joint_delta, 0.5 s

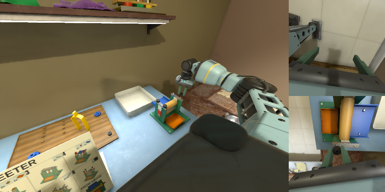R joints 89 76 -74 75 86 -95 -107, 427 -606 1046, -1 -1 -100, 96 27 -1, 25. L joints -5 15 -28 36 -158 17 -171, 14 323 417, -1 0 -100, 2 100 0, 110. Torso joints 505. Base. Camera 102 -49 1446, 67 -46 -59, -57 -82 0

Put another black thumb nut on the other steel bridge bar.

R491501498502501511501492 B500500500
